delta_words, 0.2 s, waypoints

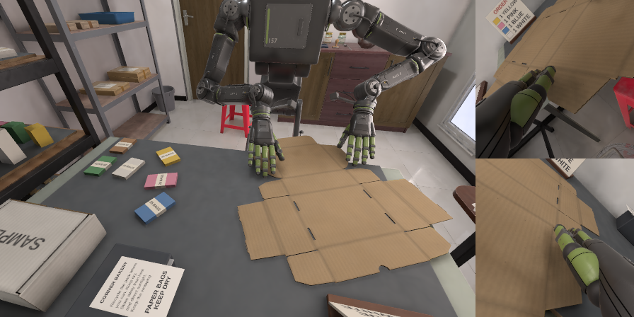R 90 441 559, 0 99 -13, -1 -13 -99, 24, tips 55 104 74, 27 143 97, 4 142 112, -17 142 101, -40 123 85. L 388 442 608, -3 99 -13, 36 13 93, 24, tips 56 -104 74, 27 -143 97, 4 -142 112, -18 -145 97, -40 -123 85. Base. Camera 437, 0 61 79, 100 1 0

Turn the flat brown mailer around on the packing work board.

R down 2 away 1 tipaway 1 close 4t500500500i500500500m502491506r499503496l500501500 L down 3 tipaway 1 close 4t500500500i500500500m502509507r500501501l500499498 B500500500
